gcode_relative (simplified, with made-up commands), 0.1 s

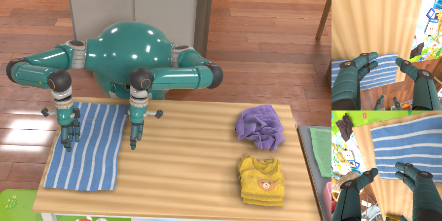R 625 -137 928, 23 7 -97, -97 5 -22, 38, tips 0 -28 145, 12 27 147, -12 27 147. L 611 80 940, 22 -9 -97, 97 -4 23, 39, tips 0 28 145, 12 -28 146, -12 -28 146. Base. Camera 1584 220 1993, -73 -3 -68, -6 100 2

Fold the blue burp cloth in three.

T1 G91 G1 X0.0 Y0.0 Z0.0 A0.0 B0.0 C0.0 S38.0
T2 G91 G1 X0.0 Y0.0 Z0.0 A0.0 B0.0 C0.0 S38.6
M100 (base) 0.0 -4.3 0.0
